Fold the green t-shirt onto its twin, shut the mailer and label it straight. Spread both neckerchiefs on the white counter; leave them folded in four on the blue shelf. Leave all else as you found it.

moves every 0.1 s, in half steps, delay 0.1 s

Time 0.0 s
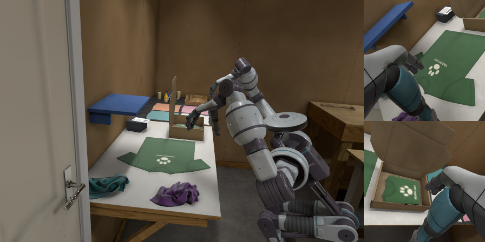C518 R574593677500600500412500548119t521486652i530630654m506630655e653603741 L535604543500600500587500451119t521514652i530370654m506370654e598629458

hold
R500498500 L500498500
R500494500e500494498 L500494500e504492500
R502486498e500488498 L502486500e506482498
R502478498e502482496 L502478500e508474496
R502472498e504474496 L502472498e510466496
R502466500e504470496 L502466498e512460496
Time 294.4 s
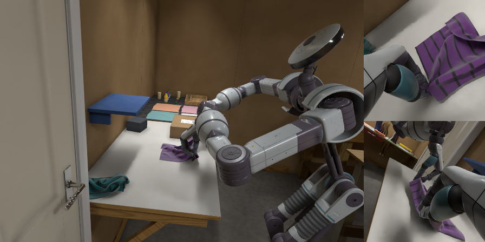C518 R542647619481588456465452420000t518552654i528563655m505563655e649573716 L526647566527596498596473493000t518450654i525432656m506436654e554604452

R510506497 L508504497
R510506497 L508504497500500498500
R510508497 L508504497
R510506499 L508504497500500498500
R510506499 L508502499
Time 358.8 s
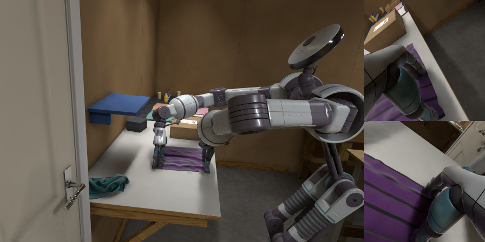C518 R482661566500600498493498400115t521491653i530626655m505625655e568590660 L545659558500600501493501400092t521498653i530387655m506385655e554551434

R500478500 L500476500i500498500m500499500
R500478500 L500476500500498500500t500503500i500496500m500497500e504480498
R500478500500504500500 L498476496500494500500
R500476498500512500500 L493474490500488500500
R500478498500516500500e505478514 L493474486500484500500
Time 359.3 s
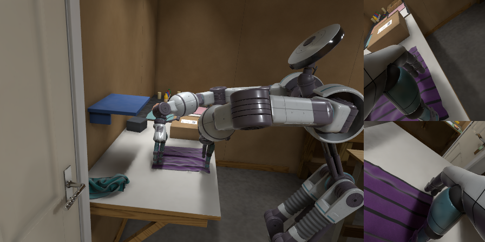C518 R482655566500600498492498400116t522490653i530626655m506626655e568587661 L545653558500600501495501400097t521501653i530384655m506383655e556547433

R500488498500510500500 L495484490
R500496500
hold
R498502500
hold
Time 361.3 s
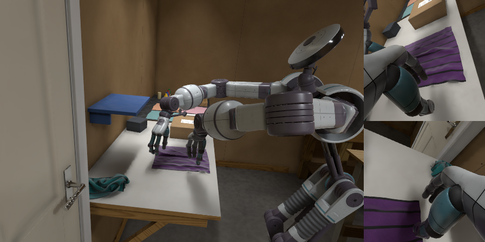C518 R481644561500600499453499412060t521519654i530600655m506598655e569576666 L526638530500600500535500406049t521478654i530409655m506408655e574542410

R495486488500524500500t500507500i500495500m500495500 L450488449498476500500t500501500i500501500m500502500
R497488488500524500500t500502500i500495500m500497500 L448490452498474500500t500499500i501500500m500501500
R495488488500526500500t500498500m500499500 L444490452500474502500t500494500i500502500m500502500
R495486486500526500500t500503499i500494499m500497499 L440490450500474502500t501485498i500509499m500505499
R495488486500526500500t500501500i500498500m500499500 L438490450498474500500t500498500i500501500m500501500e513518483
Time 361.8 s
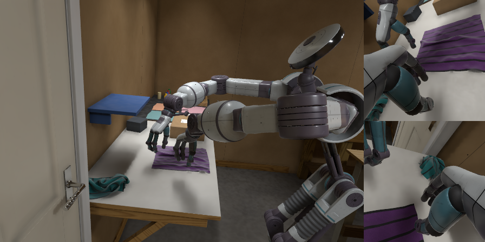C518 R480640558501600499434500425046t521524654i530590655m506590654e568570666 L513635517500600500555500416039t522472653i530413654m506411654e580541404

R495488484500524500500t500503500i500498500 L436492448498474500500t500505500i500496500m500498500
R495490484502524500500t500501500i500501500 L434494449500474502500i500494501
R495492484502524500500 L435494455500476502500
R493492486500522502500e489488485 L439496458500478502500
R495494488500518502500t500499500 L445496462498482502500
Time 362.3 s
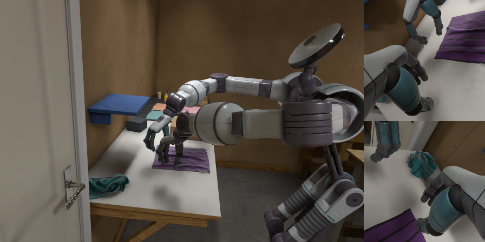C518 R479637554501600499419500442041t522527653i529589655m506589654e566566663 L496633504501600500573499431042t522473653i530410655m506411654e582545402

R495494490500516500500 L449498465498484502500e494496504
R495494490500514500500 L456496471498486502500e493492509
R495496492500512500500 L462498477500488500500e493494509
R498500494500510500500 L471500480500490500500
R498498496502508500500 L475500484500492502500
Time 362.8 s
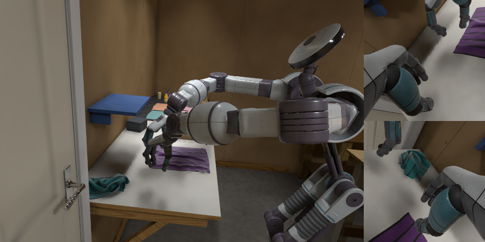C518 R478636551501600499412500453042t522527653i530589655m506589654e564565660 L484633496501600500581499441042t522473653i530410655m506411654e580544403

L487500491498494502500
R502500498500502500500
L500500500500500500500
R500500500
hold
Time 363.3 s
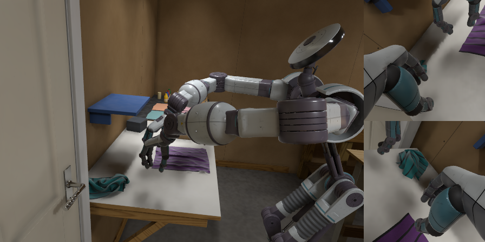C518 R478636551501600499410500456042t522527653i530589655m506589654e563565659 L481632495500600499583500444042t522473653i530410655m506411654e580544404

hold
hold
B500502500
B501507500
B502514500
B503521500
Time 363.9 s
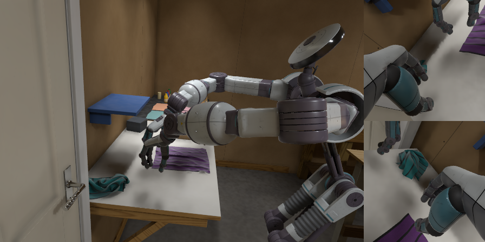C518 R477636550501600499410500456042t522527653i530589655m506589654e563565658 L481632494500600499583499444042t522473653i530410655m506411654e580544402

B503527500
B504532500
B504534500
B504534500
B504532500
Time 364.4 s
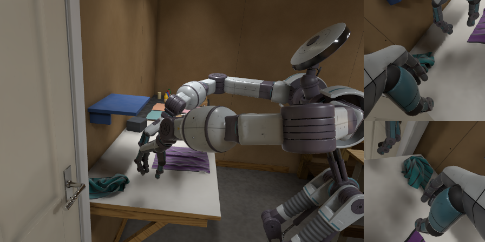C518 R475636535501600499410500456042t522527653i530589655m506589654e560565643 L478632479500600499583500444042t522473653i530410655m506411654e577544388

B504529500
B503525500
B502519500
B501511500
hold
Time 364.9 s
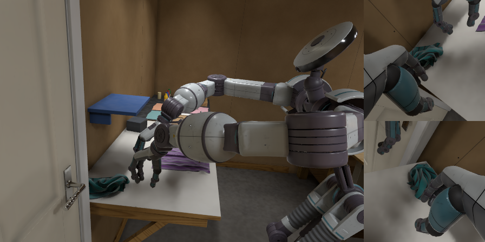C518 R472636521501600499410500456042t522527653i530589655m506589654e558565629 L475633465500600500583500444042t522473653i530410655m506411654e574544374

hold
hold
hold
hold
Rt500501500m500499500
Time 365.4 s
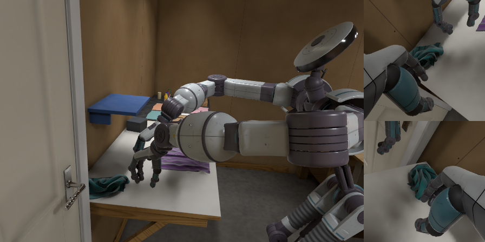C518 R472636521501600499410500456042t522527653i530589655m506589654e557565629 L476632465500600499583499444042t522473653i530410655m506411654e574544374

R496500498t500504500i500496500m500496500
R492500501t500505500i500495500m500495500
R490500501500498502500i500495500m500495500
R490500497t500504500i500497500
R490502495498498502500t500503499i500497499 L500500500
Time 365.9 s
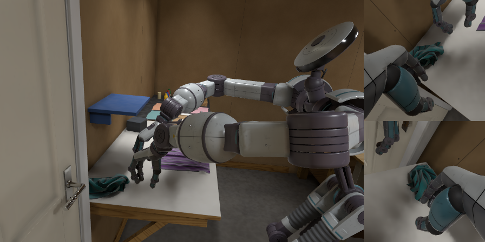C518 R470636520500600499410500456033t522531653i529584655m506584654e557565628 L476632464500600499583500444042t522473653i530410655m506411654e574544373

R488502497t500499500i501500500
R488502499t500499500i500501500
R488500499500500502500t500504500i500498500m500498500
R490502497t501511498i500493499m500496499
R490502497500498502500t500499500i500501500m499500500
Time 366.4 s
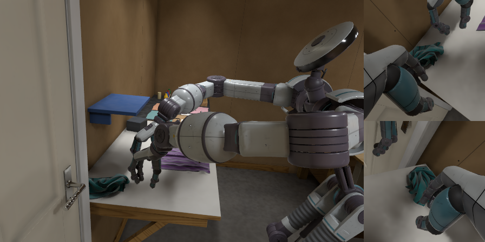C518 R467636519499600498411498455029t522533653i530582654m506582654e556566626 L476632464500600499583500444042t522473653i530410655m506411654e574544373

R490500497498498502500t499497501i500502501m500501500
R488502499498498502500
R488502499i500501500
R490504499500500502500
R490502497
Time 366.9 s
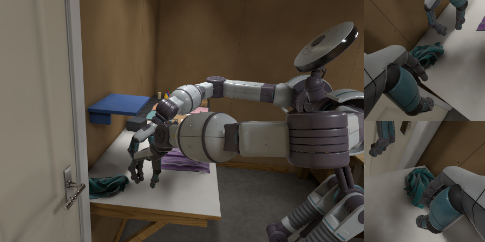C518 R464637519498600498411497454028t521534653i530582655m506582654e556567625 L476632464500600499583500444042t522473653i530410655m506411654e574544373

R490504497500498502500
R490502497498498502500
R490504497498498502500
R490502497
R490504499500498502500
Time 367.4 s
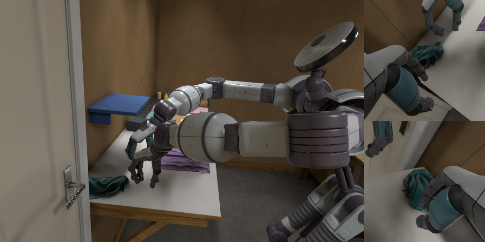C518 R461637518496600497412495453028t521534653i530582654m506582654e555568624 L476632464500600499583500444042t522473653i530410655m506411654e574544373

R488504499e500498498
R488504499498500502500e498498496
R490502497498500502500
R490504497500498502500
R490504499500498502500
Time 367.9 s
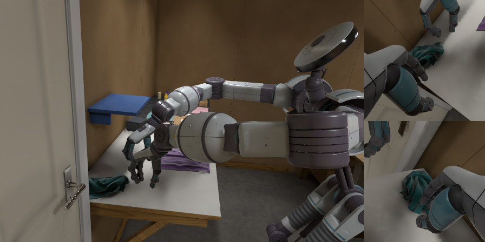C518 R458638517495600496413494452028t521534653i530582654m506582654e554568622 L476632464500600499583499444042t522473653i530410655m506411654e574544373

R490504499
R490506497498498502500
R490504497
R490504497
R490504497500500502500
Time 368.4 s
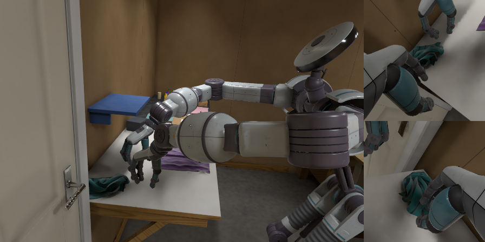C518 R456640517493600496414492450028t521534653i530582654m506582654e553570621 L476632464500600499583500444042t522473653i530410655m506411654e574544373

R490506499500498502500
R490506499500498502500
R490504499
R490506499498500502500
R490508499
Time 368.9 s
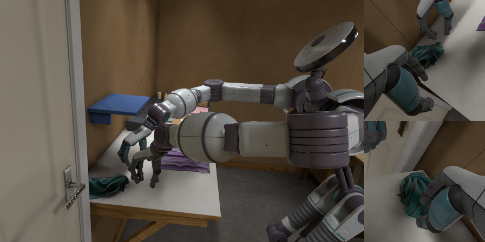C518 R453641516492600496414491450028t521534653i530582654m506582654e553571619 L476632464500600499583500444042t522473653i530410655m506411654e574544373

R492510499498498502500
R492508497
R492508499
R492506497500498502500
R492506499
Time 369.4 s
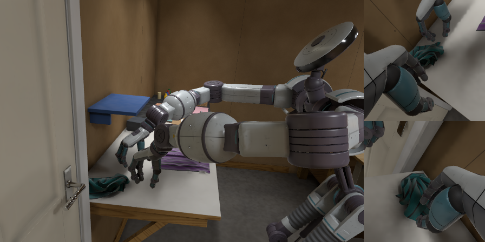C518 R451643516491599494415489449028t521534653i530582654m506582654e552573618 L476632464500600499583500444042t522473653i530410655m506411654e574544373

R492508499
R492508499
R492508497498498502500
R492506499
hold
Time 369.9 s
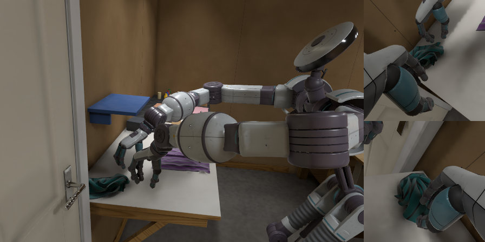C518 R448645515490599494416488448028t521534653i530582654m506582654e552574616 L476632464500600499583500444042t522473653i530410655m506411654e574544373

hold
hold
hold
R500502500
R500502502
hold
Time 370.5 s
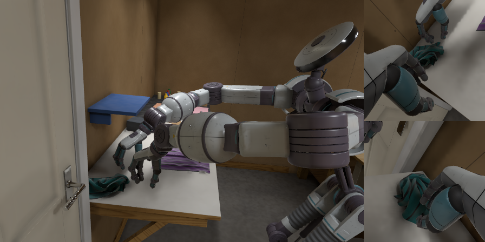C518 R448645515489599494416488447028t521534653i530582654m506582654e552575616 L476632464500600499583500444042t522473653i530410655m506411654e574544373

hold
hold
R502502500e498492498
R502506500
R500510500
R500514502
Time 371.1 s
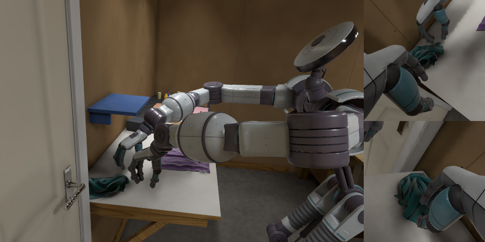C518 R448646515489599494416488447028t521534653i530582654m506582654e552574616 L476632464500600500583500444042t522473653i530410655m506411654e574544373

R500512502
R500510502
R500512502
R500512502
R500512500
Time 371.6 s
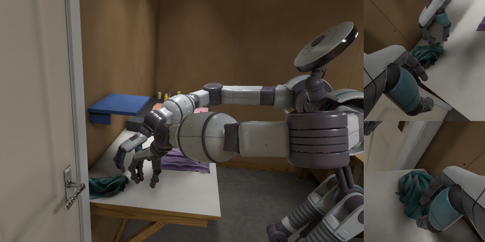C518 R448649516490599494416488447028t521534653i530582654m506582654e552576616 L476632464500600499583500444042t522473653i530410655m506411654e574544373

R500510500
R500510502
R500512502
R502512502
R502512500
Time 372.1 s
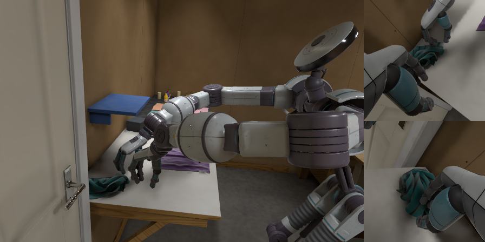C518 R448652516489599494416488447028t521534653i530582654m506582654e552578616 L476632464500600499583500444042t522473653i530410655m506411654e574544373

R500512502
R500512502
R500512502
R500512502
R500512500
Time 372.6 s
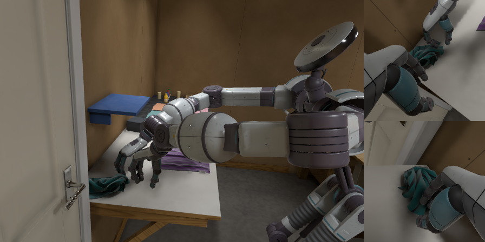C518 R448655516490599494416488447028t521534653i530582654m506582654e552580616 L476632464500600499583500444042t522473653i530410655m506411654e574544373

R500510500
R500512502
R500512502
R500512502500502498500
R502510500e498498496
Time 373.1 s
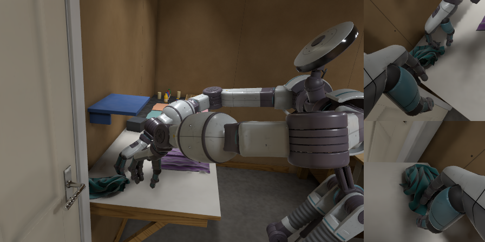C518 R448658517490599494416488448028t521534653i530582654m506582654e553581615 L476632464500600499583500444042t522473653i530410655m506411654e574544373

R502506500500500500500
hold
R500500500
hold
R500502500502500498500
R502502502504502494500
